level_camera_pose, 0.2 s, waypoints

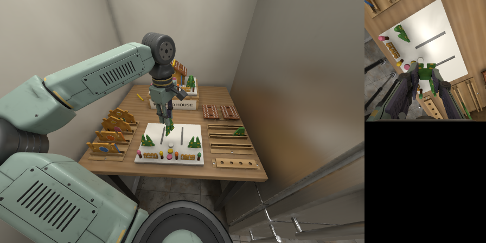R -60 325 371, 1 100 1, 50 -1 86, 26. Base. Head 0 43. Camera 504, 0 68 73, 100 0 0
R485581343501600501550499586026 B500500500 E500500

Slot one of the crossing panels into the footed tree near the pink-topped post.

R471578340500600500527500596020
